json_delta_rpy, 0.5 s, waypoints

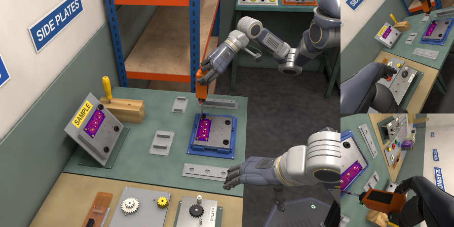R 466 -323 224, 63 -34 -69, 47 88 0, 36, tips 15 22 124, 24 73 125, 7 73 125, -11 43 56, -22 42 51. L 480 220 252, 0 0 -100, -62 78 0, 96, tips 15 12 123, 21 -106 124, 4 -106 125, -13 -107 122, -28 -104 102. Base. Camera 722 635 864, -10 -77 -63, -98 17 -6

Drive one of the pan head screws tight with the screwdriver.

{"right": {"position": {"x": -0.4, "y": 0.7, "z": -6.1}, "grip": 0.22, "thumb": {"thumb_x": 2.1, "thumb_y": 31.9, "thumb_z": -10.6}, "index": {"index_x": -1.8, "index_y": -17.2, "index_z": -4.6}, "middle": {"middle_x": -1.2, "middle_y": -16.0, "middle_z": -5.1}, "ring": {"ring_x": 0.3, "ring_y": -0.3, "ring_z": 0.0}, "little": {"little_x": 0.7, "little_y": -0.8, "little_z": 0.3}}, "left": {"position": {"x": -0.3, "y": 0.4, "z": 0.1}, "rotation": {"roll": 0.0, "pitch": 0.1, "yaw": 0.0}}, "base": {"forward": 0.1, "left": 0.1, "turn_left": 0.0}}
